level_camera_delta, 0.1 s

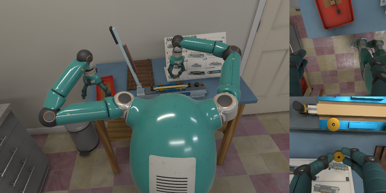R 150 731 1025, -1 100 -1, -99 -2 -14, 14, tips 0 -16 145, 12 15 147, -12 17 146. L -309 652 771, 0 100 0, 99 0 -11, 126, tips 0 75 145, 12 -74 147, -12 -74 147. Base. Camera 826, -5 66 75, 100 8 0

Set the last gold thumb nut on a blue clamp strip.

R507485452499480500486t500508497i500494497m500495498 L500500500 B500500500
